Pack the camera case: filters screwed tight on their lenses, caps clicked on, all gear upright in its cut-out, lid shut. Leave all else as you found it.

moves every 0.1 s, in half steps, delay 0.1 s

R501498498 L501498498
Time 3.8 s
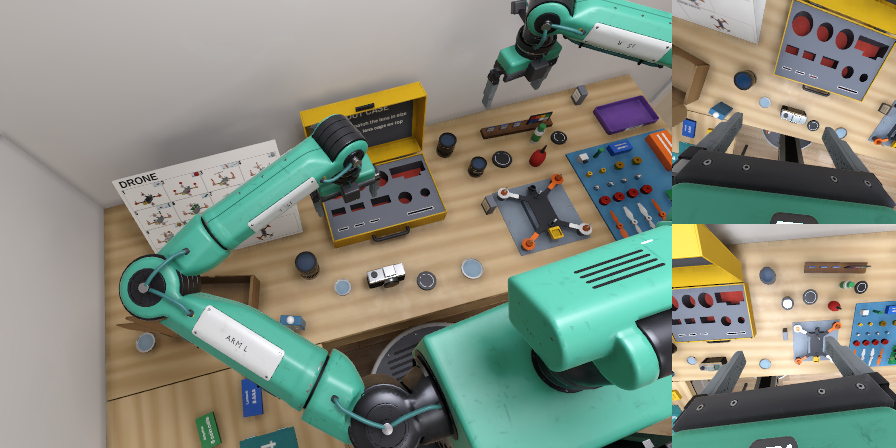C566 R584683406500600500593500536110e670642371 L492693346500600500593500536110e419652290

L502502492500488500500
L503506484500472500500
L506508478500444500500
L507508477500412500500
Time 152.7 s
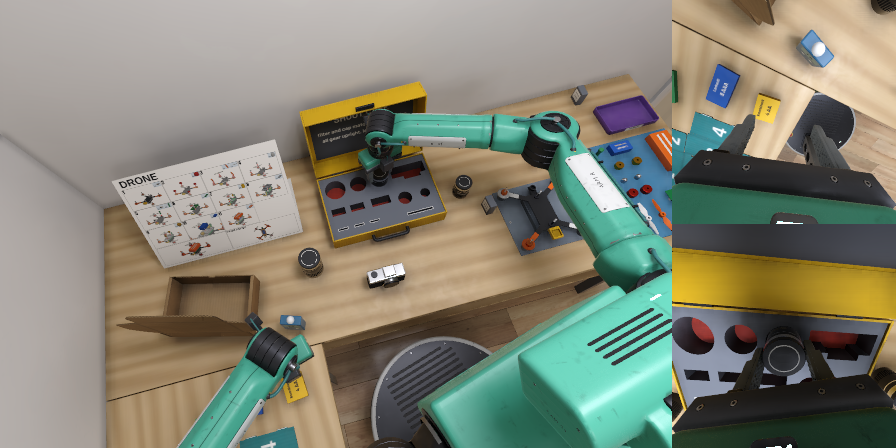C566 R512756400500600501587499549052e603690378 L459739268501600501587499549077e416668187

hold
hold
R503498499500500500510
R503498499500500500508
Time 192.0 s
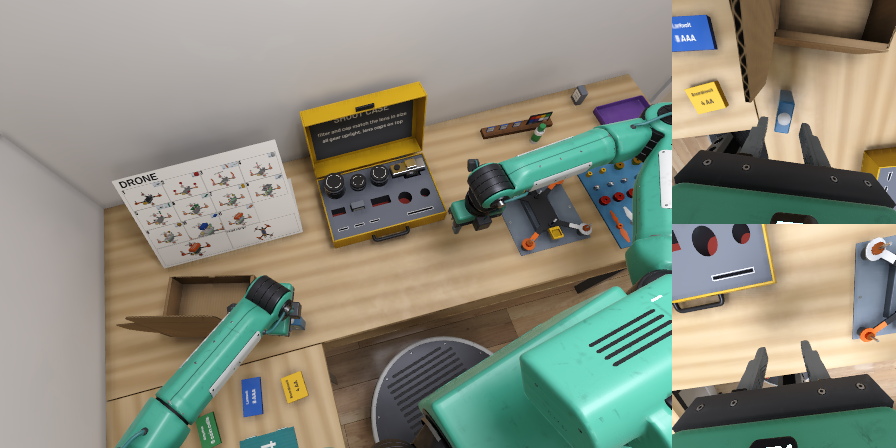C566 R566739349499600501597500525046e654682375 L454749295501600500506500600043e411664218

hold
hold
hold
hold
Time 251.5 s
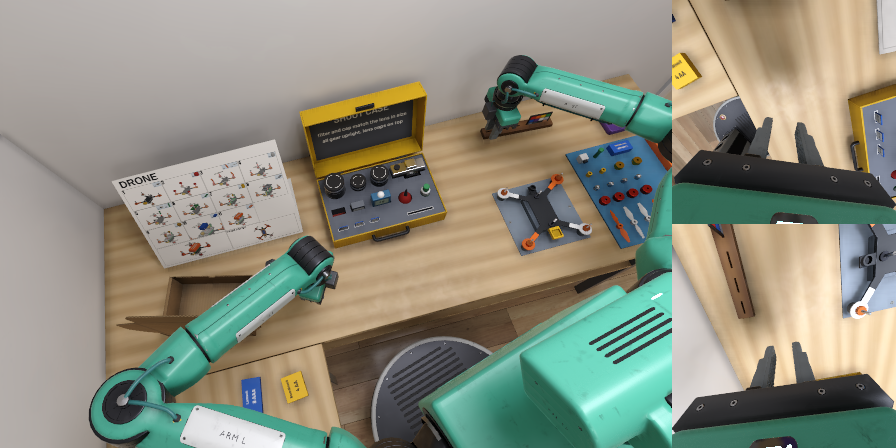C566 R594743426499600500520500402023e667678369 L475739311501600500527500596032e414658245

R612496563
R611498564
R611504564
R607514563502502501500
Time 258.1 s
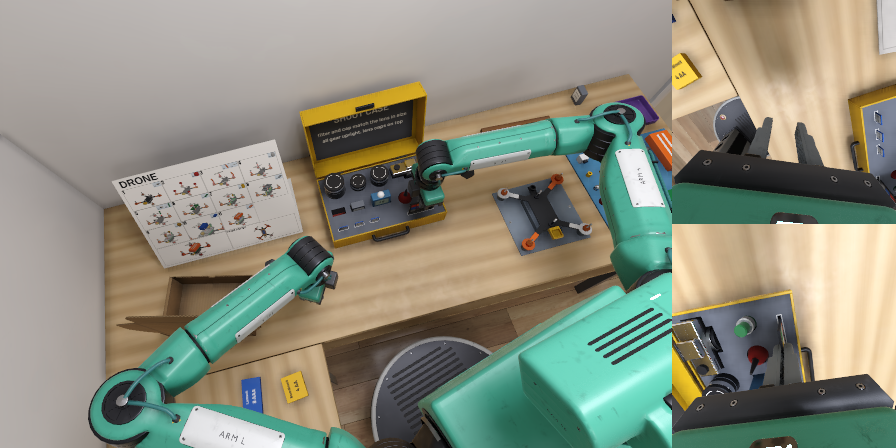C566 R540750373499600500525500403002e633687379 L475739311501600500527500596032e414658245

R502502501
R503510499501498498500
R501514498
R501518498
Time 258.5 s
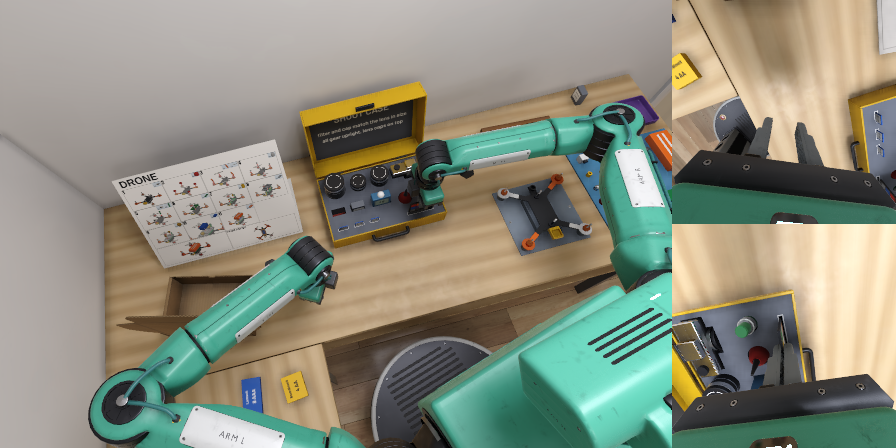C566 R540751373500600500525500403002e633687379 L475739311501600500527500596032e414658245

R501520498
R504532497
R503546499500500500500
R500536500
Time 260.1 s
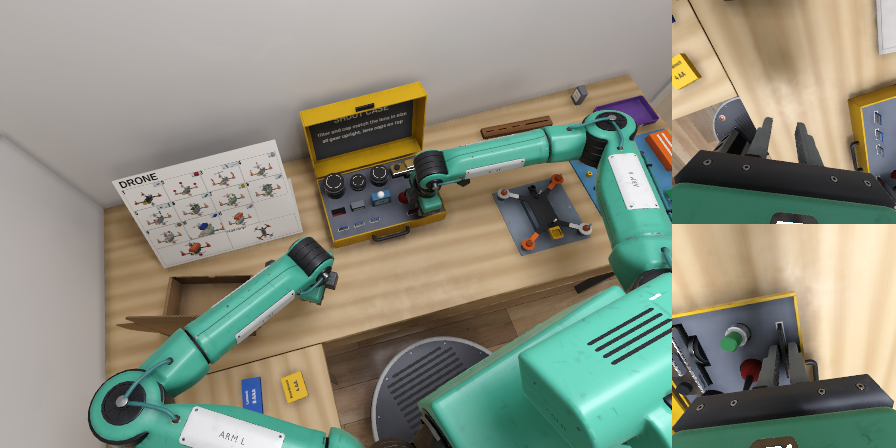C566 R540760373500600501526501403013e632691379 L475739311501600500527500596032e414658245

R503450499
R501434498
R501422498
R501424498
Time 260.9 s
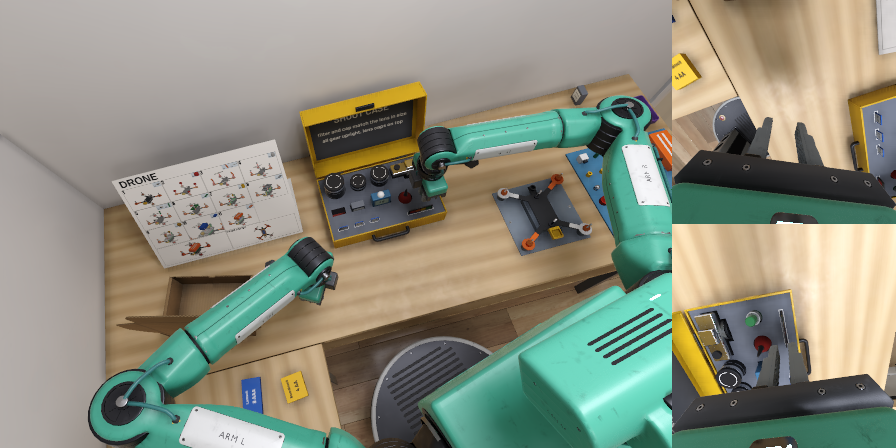C566 R540738373500600501526501403013e633682380 L475739311501600500527500596032e414658245

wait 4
R504500500
hold
hold
hold
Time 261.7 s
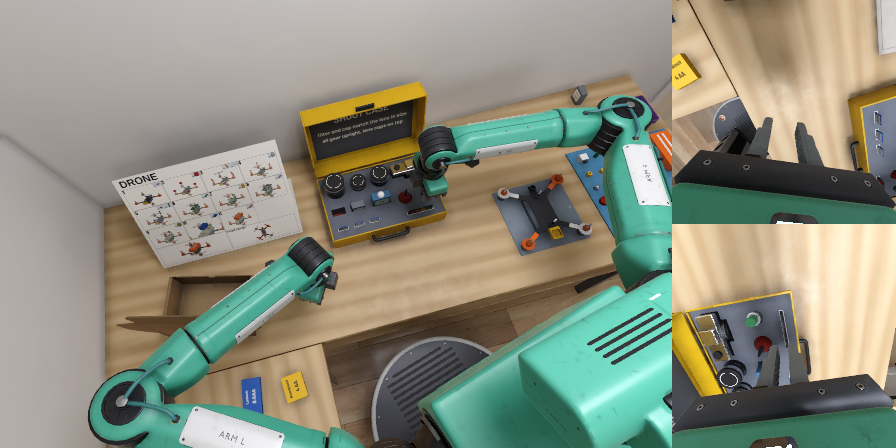C566 R540738373500600501526501403013e634682380 L475739311501600500527500596032e414658245

B502497500
B510487500
B519474500
B527463500
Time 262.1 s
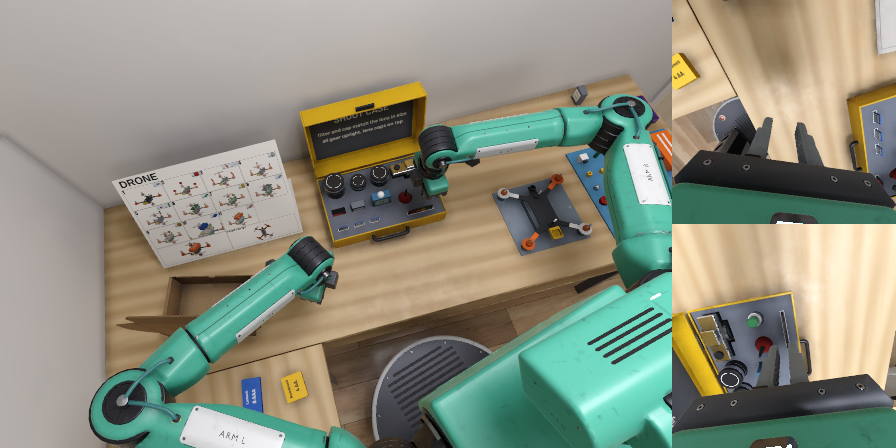C566 R541737374500600501526501403013e635682382 L475739312501600501527499596032e415658247

B530459499
B530461499
B524469500
B514481500
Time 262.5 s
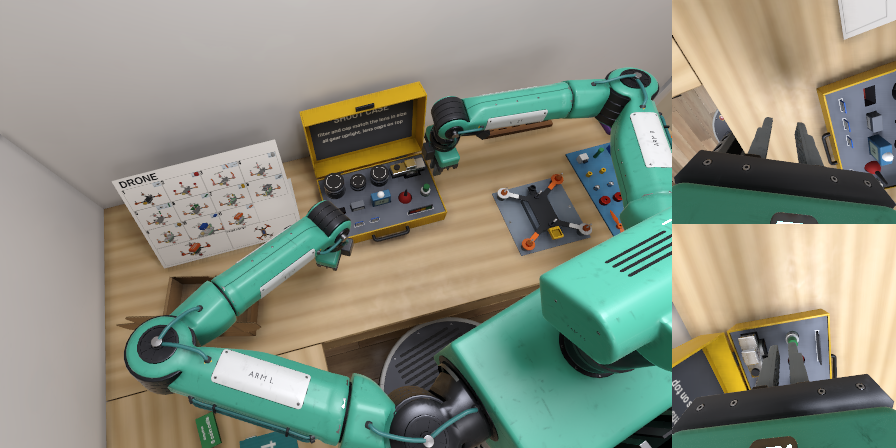C566 R550739395500600500525500403013e643682400 L484739333500600500527500596032e424658266

hold
hold
hold
hold
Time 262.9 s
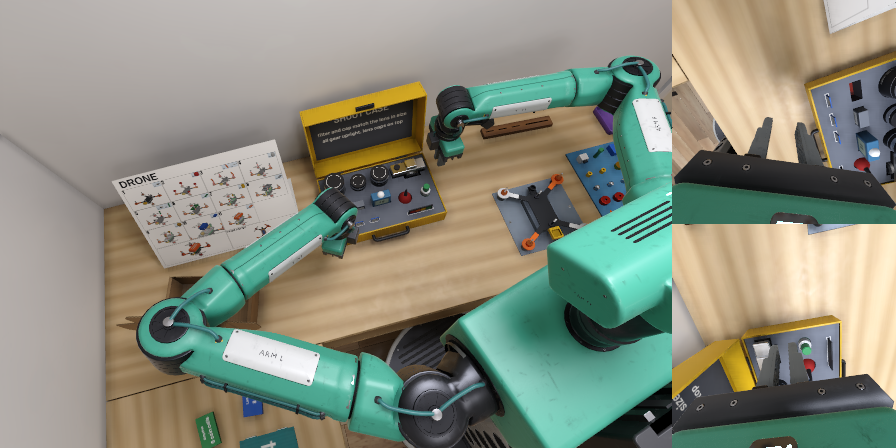C566 R552738399500600501526501403013e645682406 L486739337500600500527500596032e426658270

hold
hold
hold
hold
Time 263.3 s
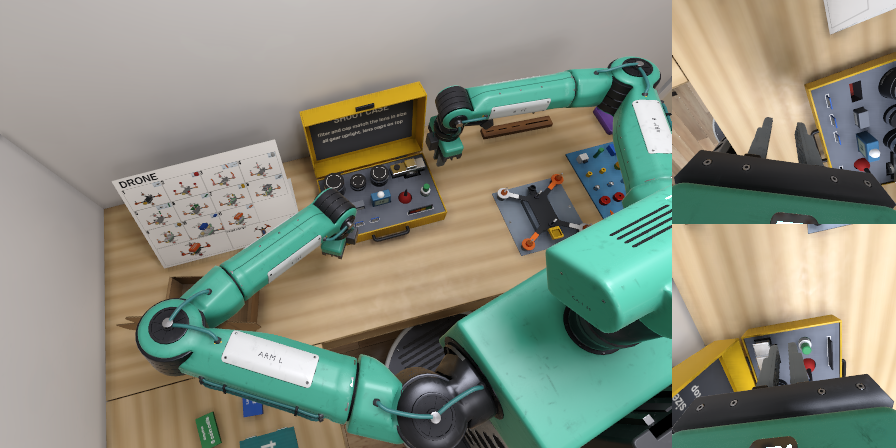C566 R552738400500600501525500403013e645682406 L486739337501600500527500596032e426658271

hold
hold
hold
Re496478503
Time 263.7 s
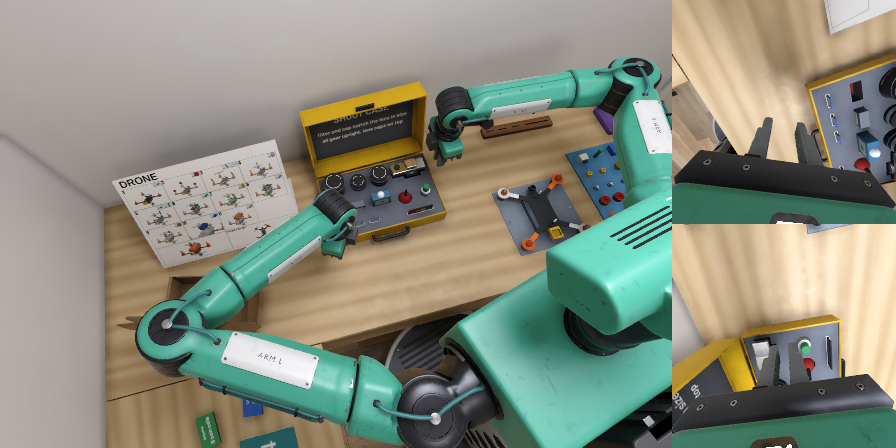C566 R552738399500600501525501403013e645682406 L486739337501600500527500596032e426658271

Re493444505
Re493428505
Re488432501
Re487430500
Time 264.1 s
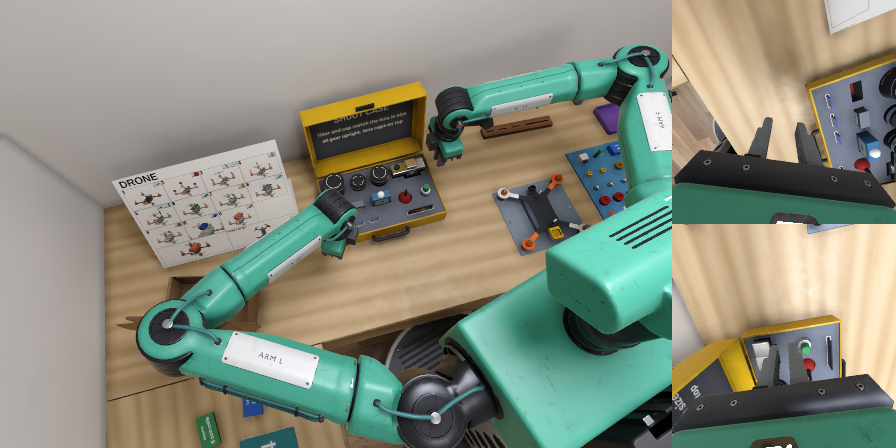C566 R552738399500600501526501403013e645672406 L486739337501600500527500596032e426659271

Re481428498
Re482430496
R501498498e477432493
Re476430491
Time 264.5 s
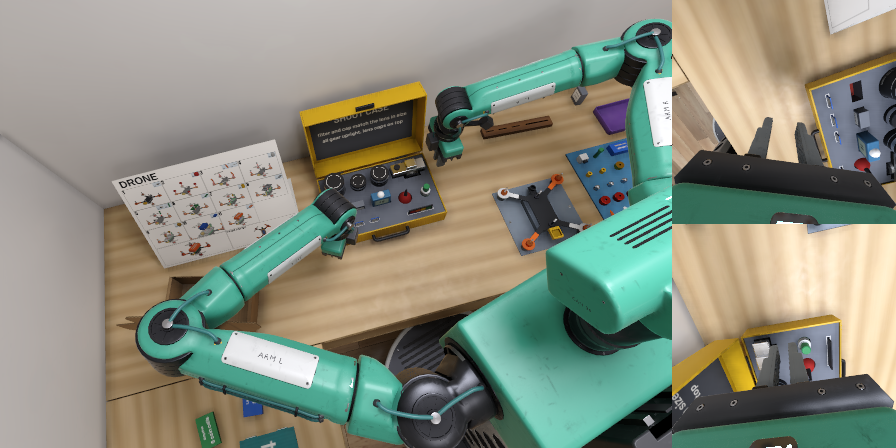C566 R552738399500600501525501403013e642657406 L486739337501600500527500596032e426658271

Re478448491
hold
hold
hold
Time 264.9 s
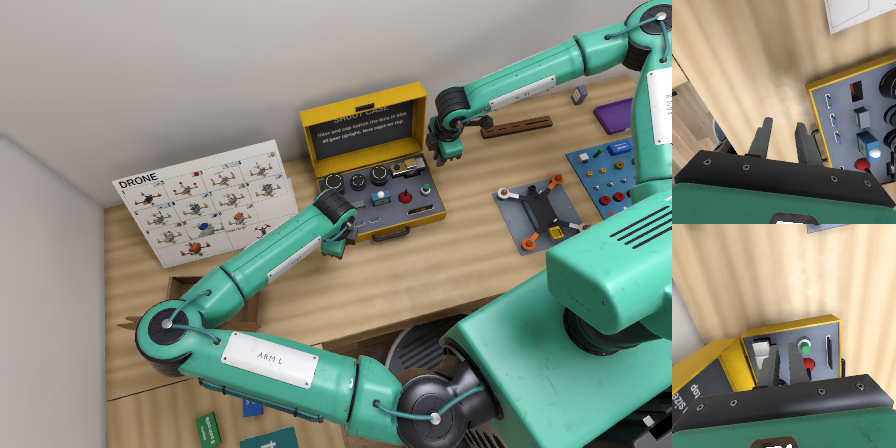C566 R552738399500600501525501403013e638647404 L486739337501600500527500596032e426658271

R520500510500500500527 L496498485
R541502520500502500500 L490498466
R571504536499508502500e571506492 L482498440
R593506551500516504500e594510485 L476498420
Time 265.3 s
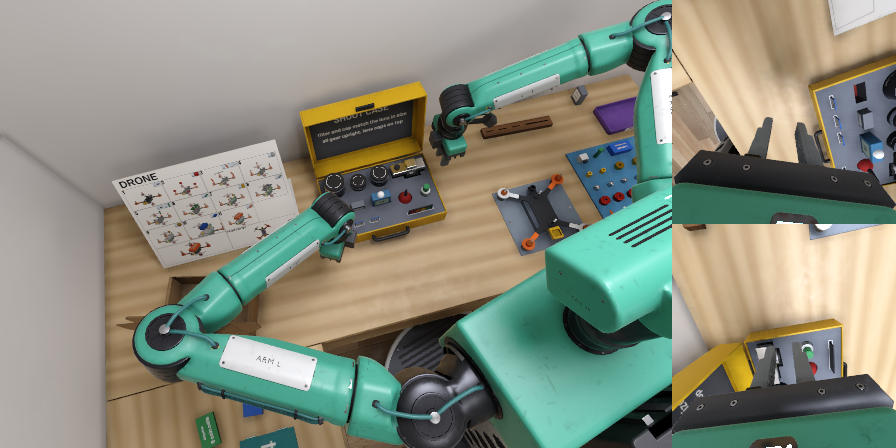C566 R556738401500600501525501403034e642647404 L485739334501600500527500596032e425659267

R603506558499524506500e605518480 L474498416
R606506560498532508500e609522472 L477498427
R606508562499538511500e614544466 L483498447
R605510564501544512500e610550460 L490500466497500501500
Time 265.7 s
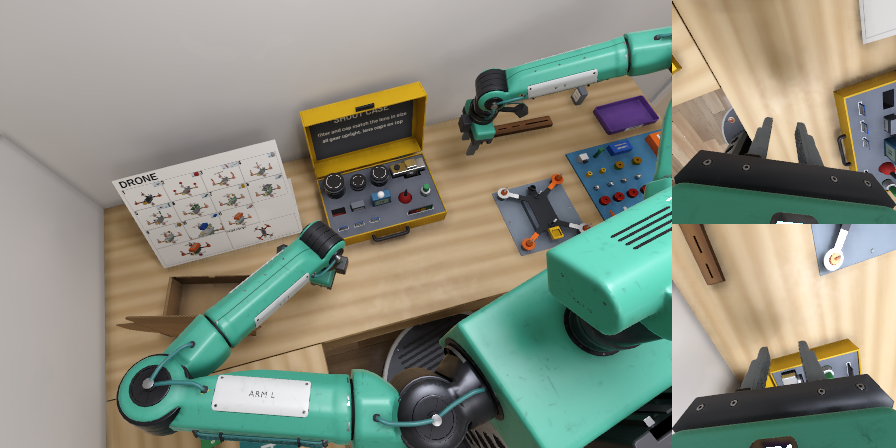C566 R576740413496600500509500400040e664650399 L480739318501600501527499596032e422661248

R605510564501550512500
R605508564503554512500
R605506564505558513500
R605506564507560512500
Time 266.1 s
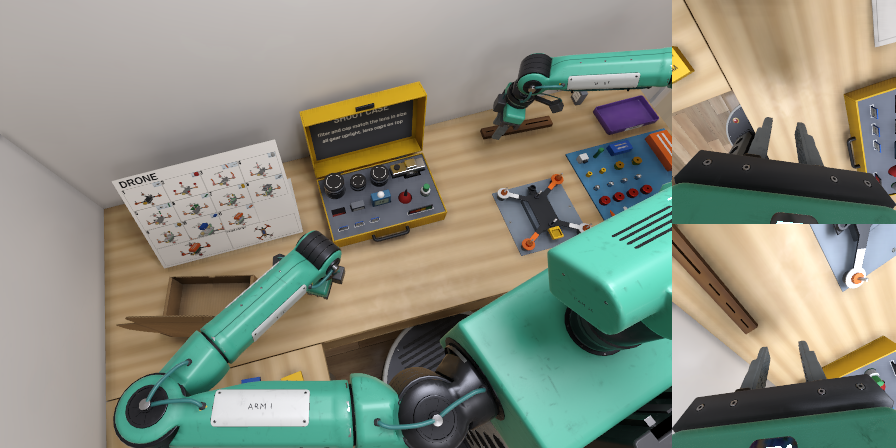C566 R598742427487599504473500404040e687659389 L478739314500600500527500596032e422661243

R604506565507560512500
R606506566510560511500e551520454
R606506566511560510500e542514458
R604506565511558510500e539520461
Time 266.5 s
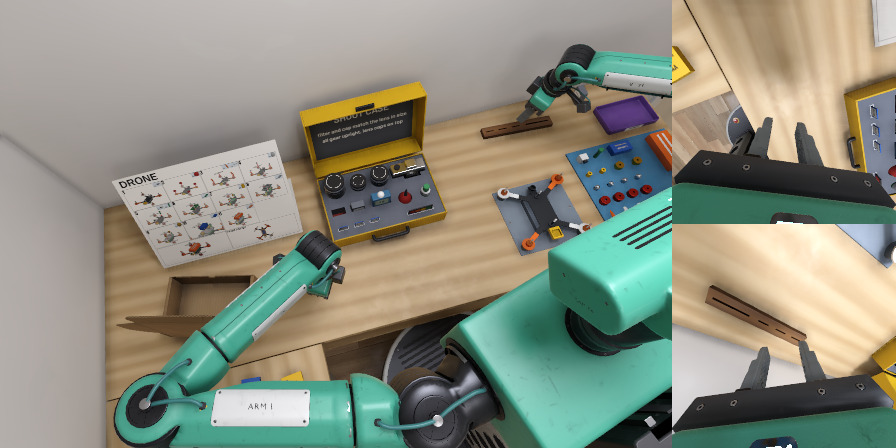C566 R620744441482597516435500424040e702665378 L479739314500600500527500596032e422661244

R608506565512554508500
R609506564513550506500
R608506565512546503500
R609508564510540503500
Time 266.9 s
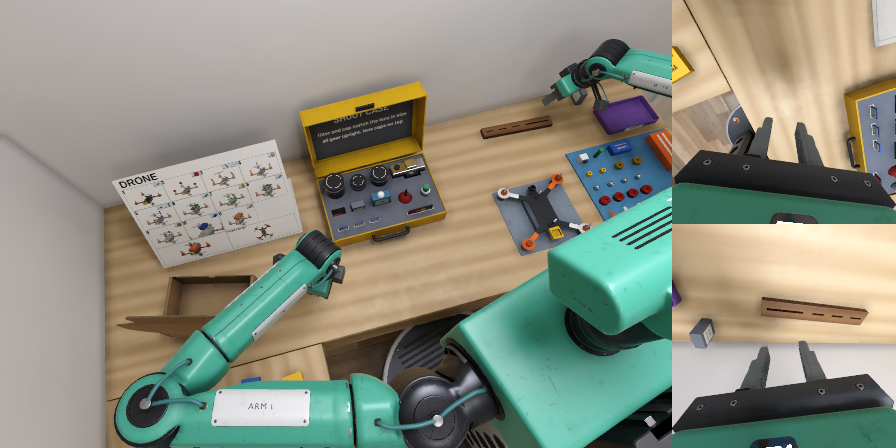C566 R643745456484594530410499456040e709669369 L479739314500600500527500596032e422661244

R607512563508532502500
R604518561508526502500
R587528551504518500500
R565536536504510497500
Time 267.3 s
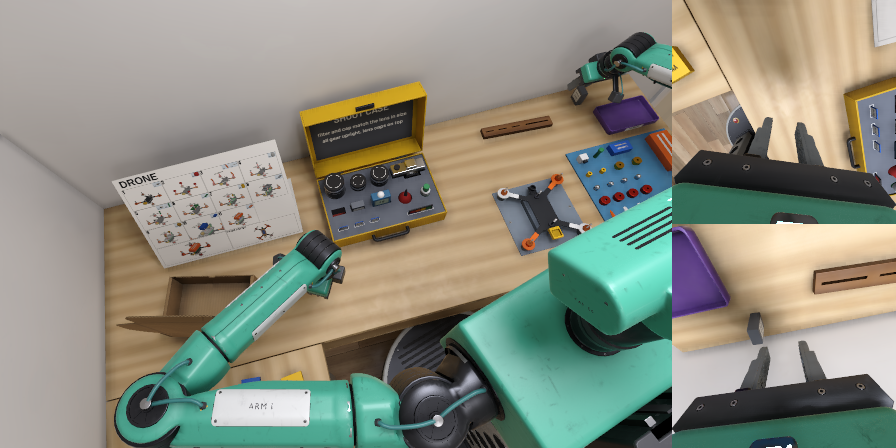C566 R665749469491592539402499479040e711670368 L479739314500600500527500596032e422661244

R533536518
R512530503
R501514498
hold
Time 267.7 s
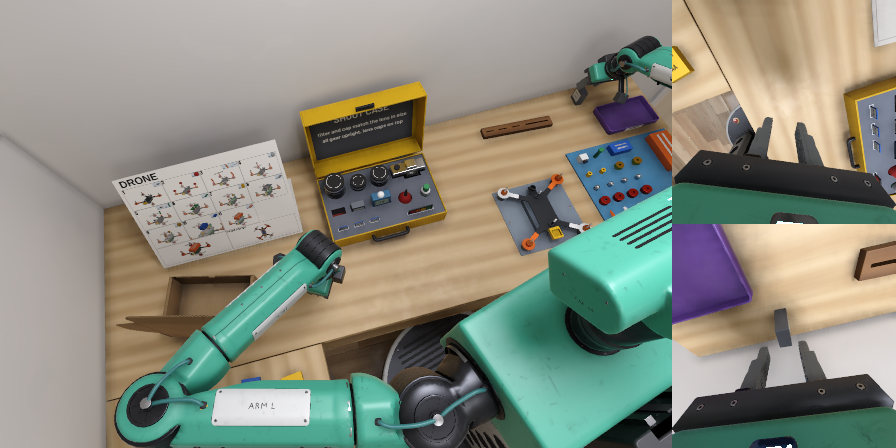C566 R675756475494591540401500484040e708671371 L479739314500600500527500596032e422661244

hold
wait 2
R497496496
hold
hold
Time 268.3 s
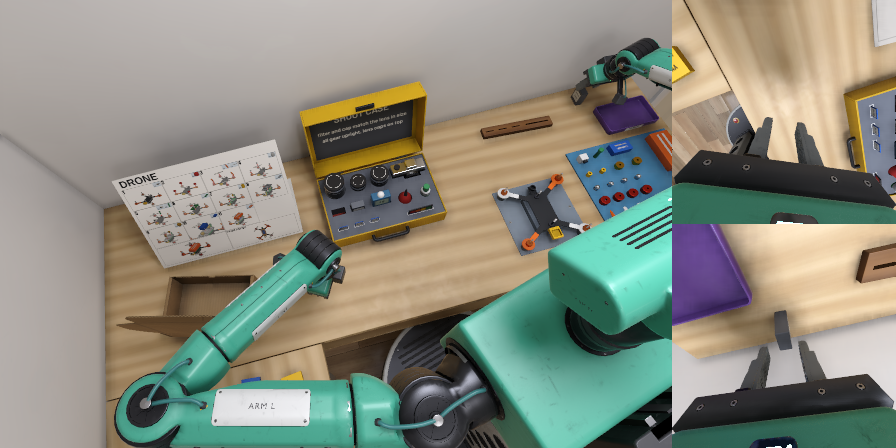C566 R674757475494591540401500484040e708671371 L479739314500600500527500596032e422661244

R498496499
hold
hold
R500508496
R500518496e495498511
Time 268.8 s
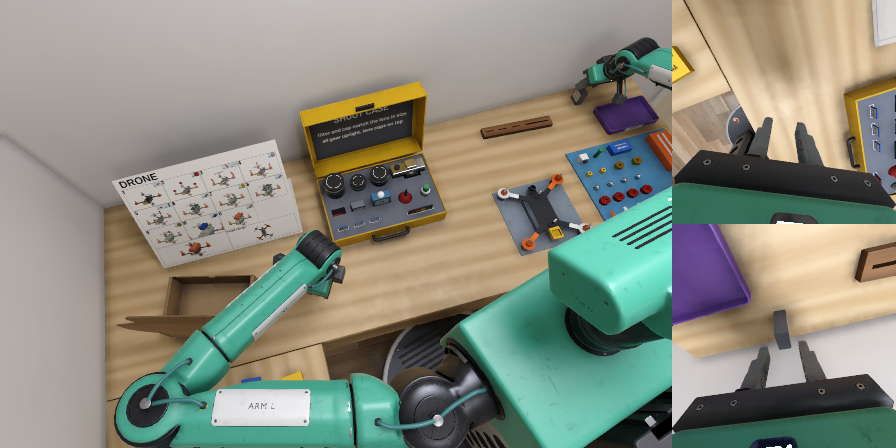C566 R674757475494591540401500484040e708671371 L479739314500600500527500596032e422661244

R500522496e492496512
R499518497502500501500
R499512497
R499508497
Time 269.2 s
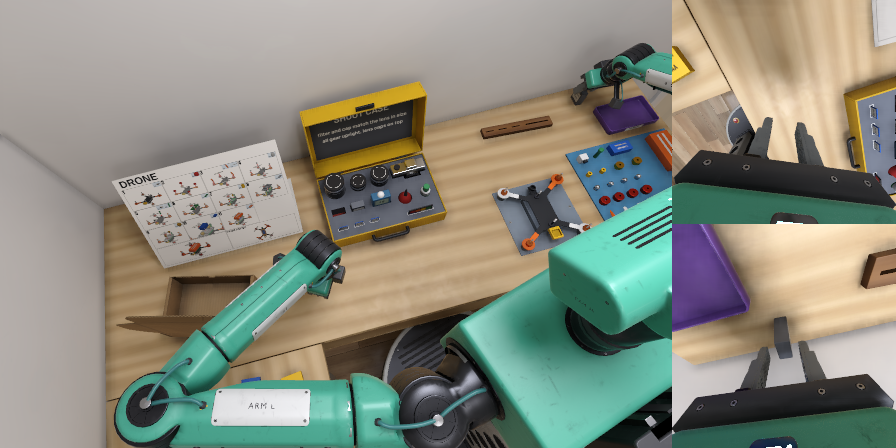C566 R674761475493591540401500484040e707671373 L479739314500600500527500596032e422661244

hold
hold
hold
R499496497500500500460
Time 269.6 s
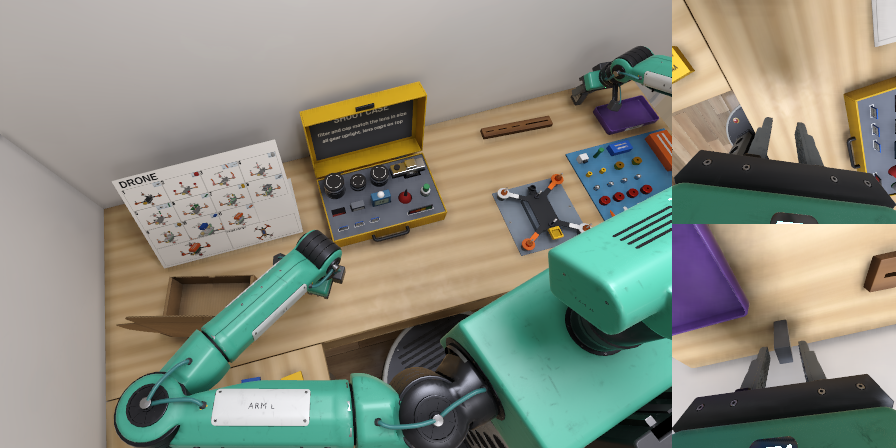C566 R674763475493591541401500484040e706671373 L479739314500600500527500596032e422661244

hold
hold
hold
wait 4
R492480494
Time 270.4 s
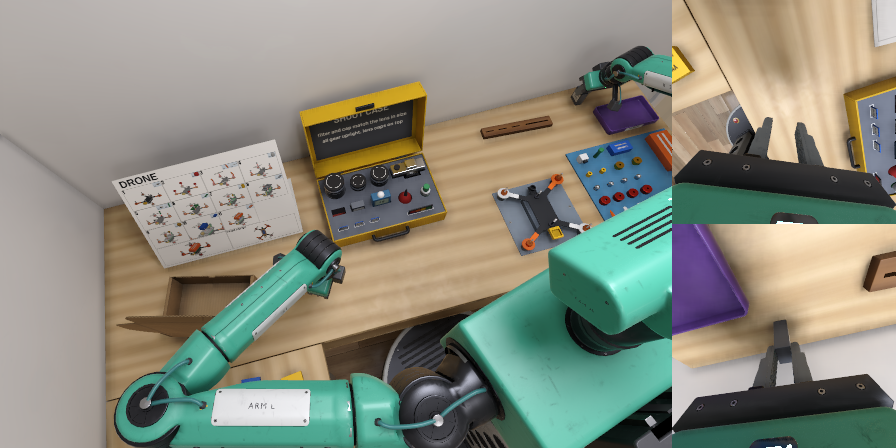C566 R674763474493591541401500484019e706671373 L479739314500600500527500596032e422661244

R477462487500498500500
R444454469500496500500
R410456452500494500500
R390464443500490500500
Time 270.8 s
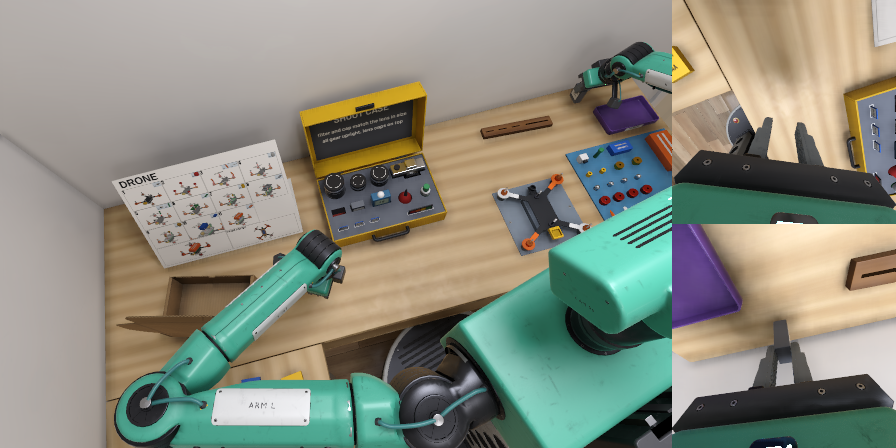C566 R669757472493591540402500482019e708671371 L479739314500600500527500596032e422661244

R382472441500484500500
R381478438499480502500
R381480438499478502500
R381480438499474502500e474492525
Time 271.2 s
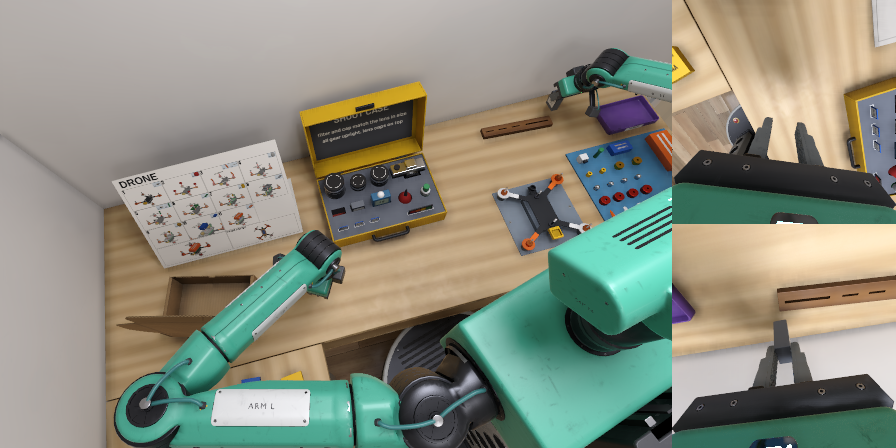C566 R645751460489591540404500472019e708670370 L479739314500600500527500596032e422661244

R381482438500470500500e472488531
R381482438500468500500e467486535
R381482438500466500500e458488542
R380480436499464502500e455484543
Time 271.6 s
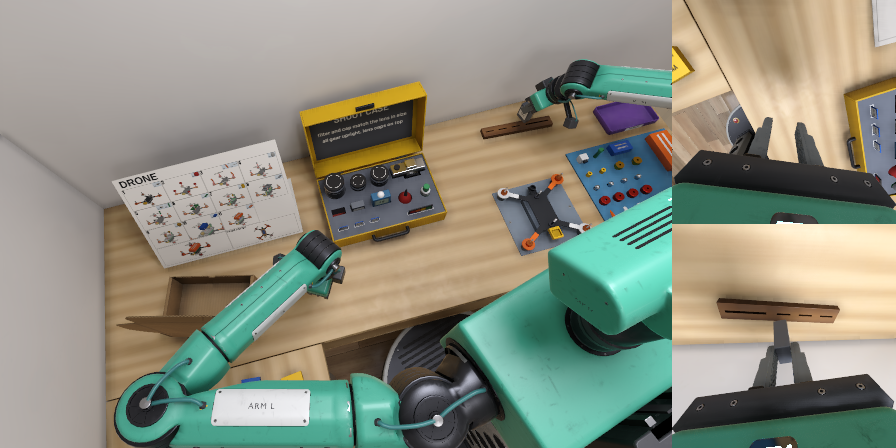C566 R620748447481591537412501453019e703668376 L479739314500600500527500596032e422661244

R380482436499462502500
R382480437500462500500
R382482437500460500500
R382482437500458500500e429482550
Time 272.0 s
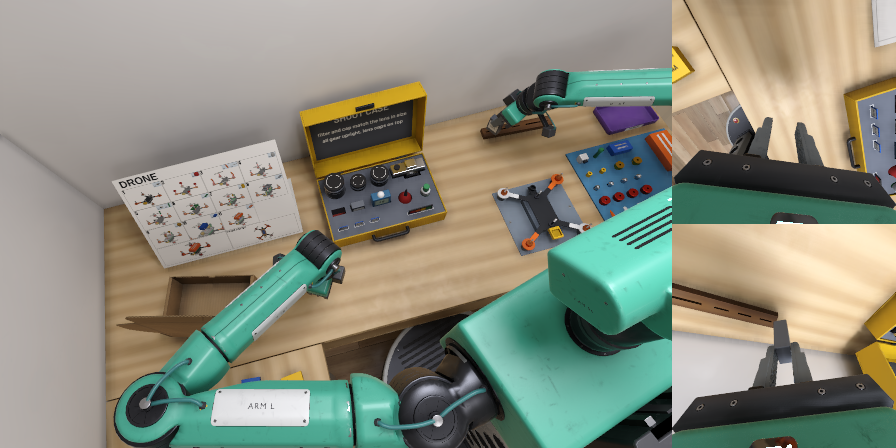C566 R595744434472591530427501431019e693665385 L479739314500600500527500596032e422661244

R382482437499458502500e418480550
R382480437499458502500e415484548
R383482435500460500500e409488545
R384480437502460501500e402486542
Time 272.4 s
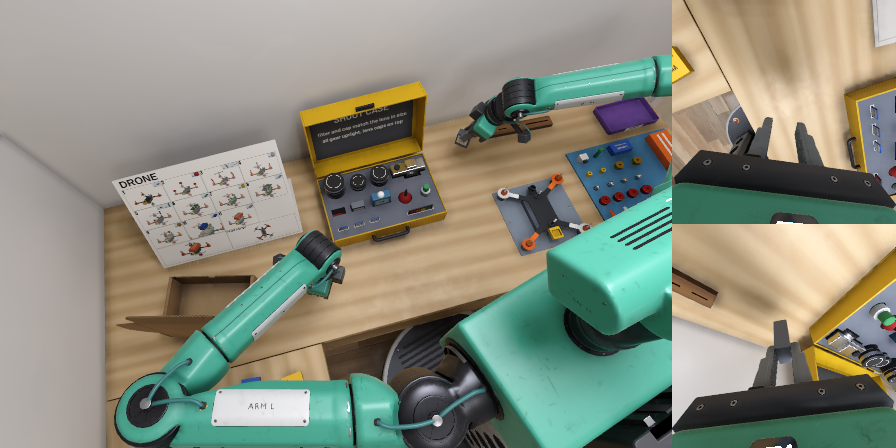C566 R570741421465591520451500413019e677662396 L478739314500600500527500596032e422662244

R384482436502460501500e400488536
R384480436499460502500e394488531
R384480436499462502500
R385482438500464500500
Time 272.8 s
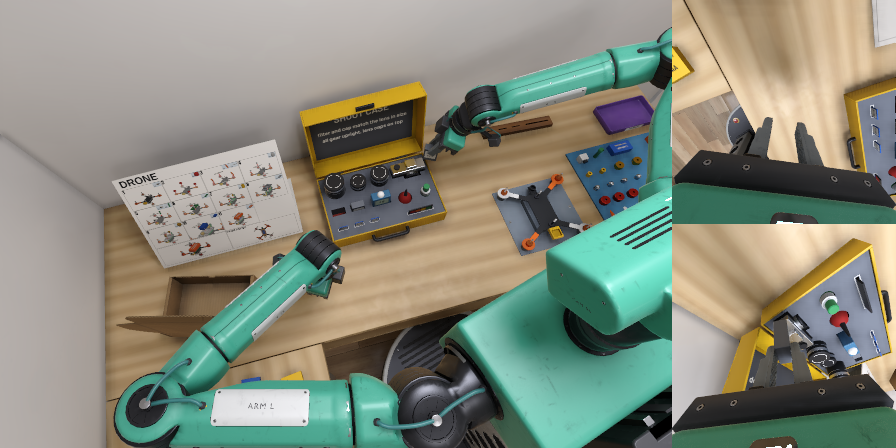C566 R545737408460591510479501402019e656659403 L478739314500600500527500596032e422661244

R386482436500466500500
R386482436499470502500e379498506
R386482436499472502500
R385484438502474501500
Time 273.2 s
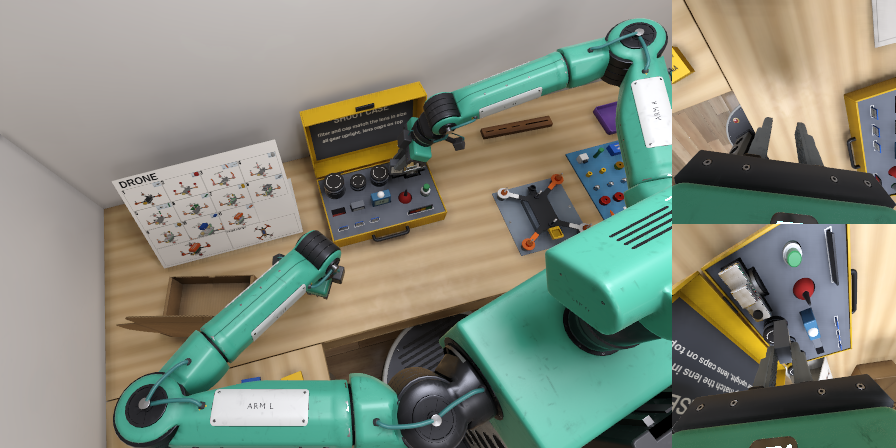C566 R520734394460591499503500400019e632658406 L478739314500600500527500596032e422661244

R387490439502478501500
R387502439501482503500e382516479
R394520443499486502500e387522472
R416548453500490500500e407538473
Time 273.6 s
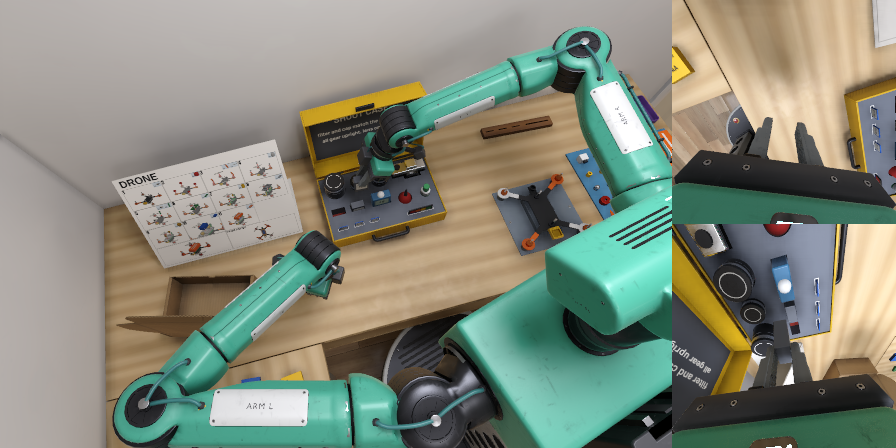C566 R496733381460591493520501402019e607660404 L478739314500600500527500596032e422661244

R442568468502494501500
R472564484501498503500
R493544497
R504520500
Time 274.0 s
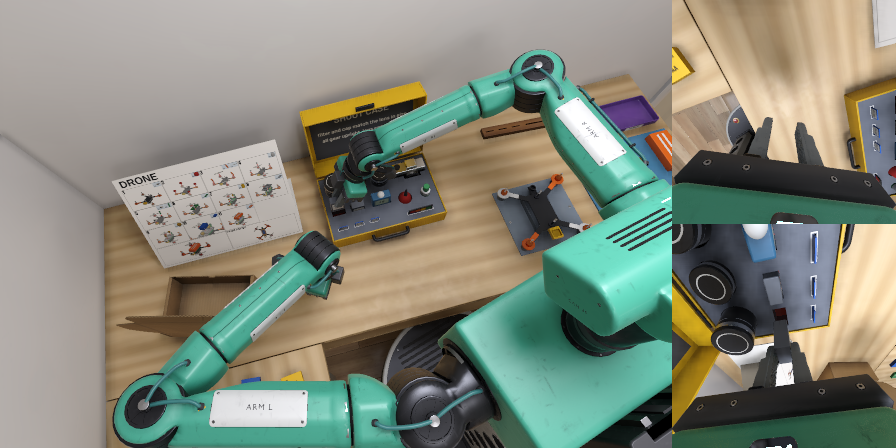C566 R481745374461592490526501403019e591668399 L478739314500600500527500596032e422662244

L504498497
hold
hold
R502498501
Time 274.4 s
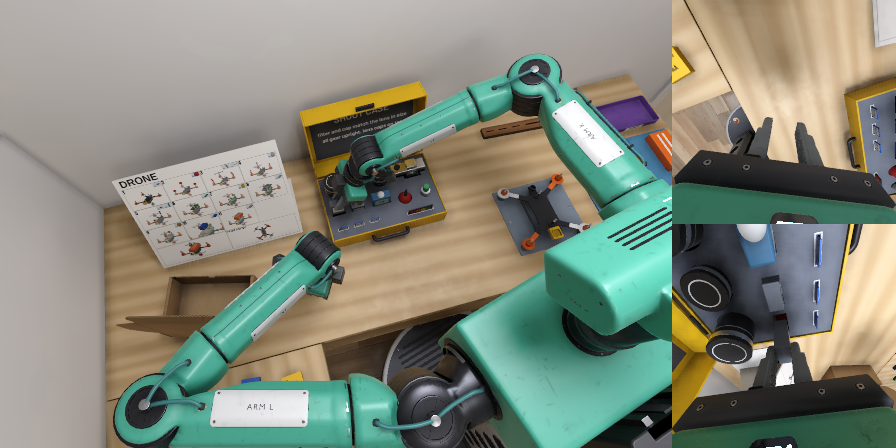C566 R482748374460591491525501403019e591670399 L478739314500600500527500596032e422662243

hold
hold
R504500500
R504506500
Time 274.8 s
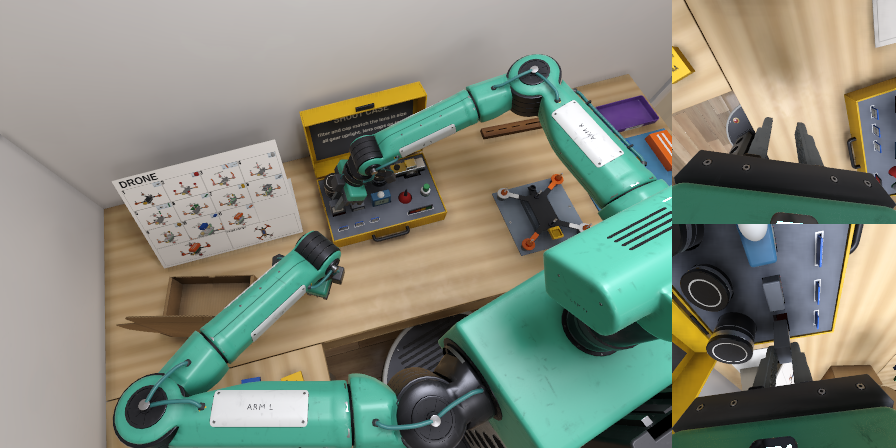C566 R481748374460591491525501403019e591670399 L478739314500600500527500596032e422662243

R504512500
R503516499
R503520499
R503526499
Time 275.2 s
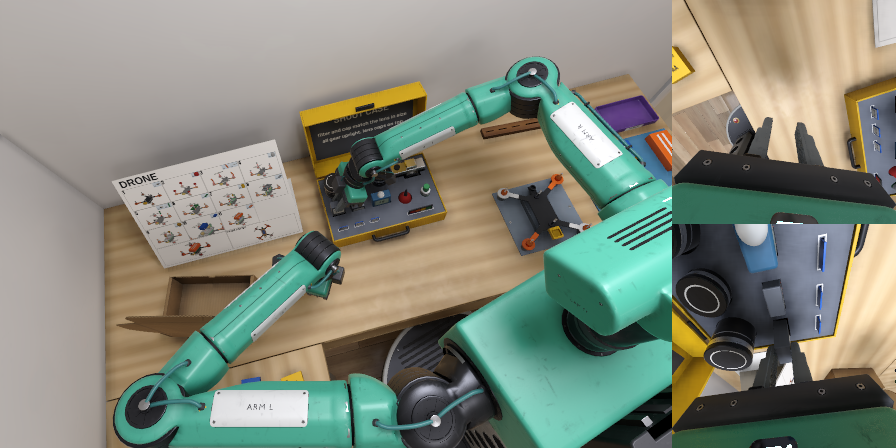C566 R482751374460591491525501403019e591671399 L478739314500600500527500596032e422662243

R503532499500500500500
R503532499
R503522499
R503512499
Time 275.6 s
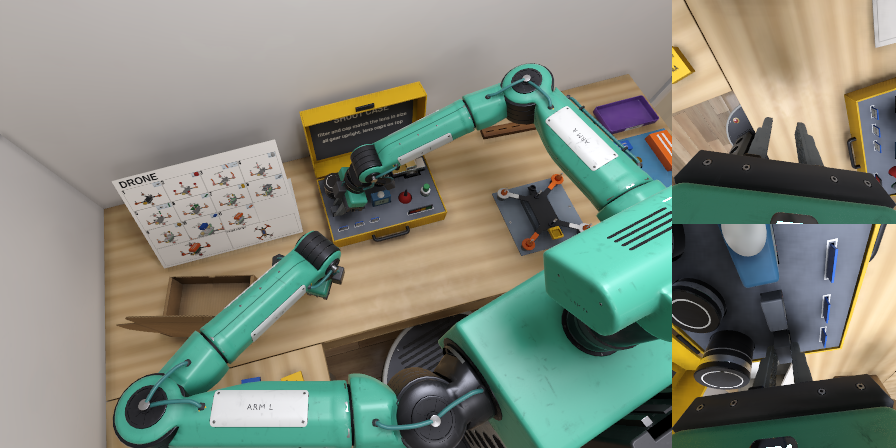C566 R482758374460591490525501403019e590675398 L478739314500600500527500596032e422662243

hold
hold
R503498499
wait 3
R506498501
hold
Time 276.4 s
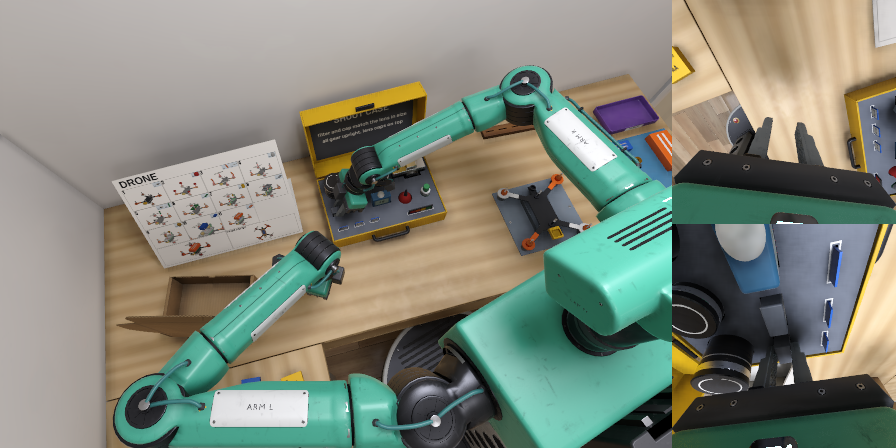C566 R482759374460591491525501403019e590677398 L478739314500600500527500596032e422662243

hold
hold
R504500500500500500510
R504500500500500500509
hold
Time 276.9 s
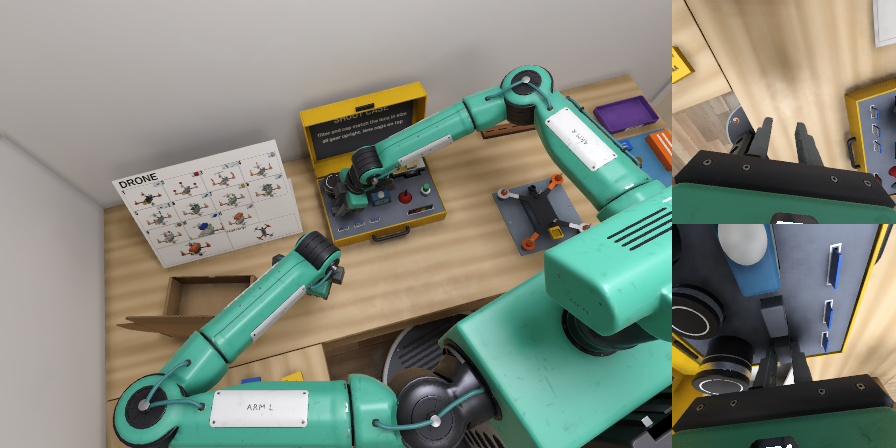C566 R482759374460591490525501403027e590677398 L478739314500600500527500596032e422662243

hold
R501488498 L501498498500506500500
R501472498 L501498498500520500500
R503446499 L503498499500540500500
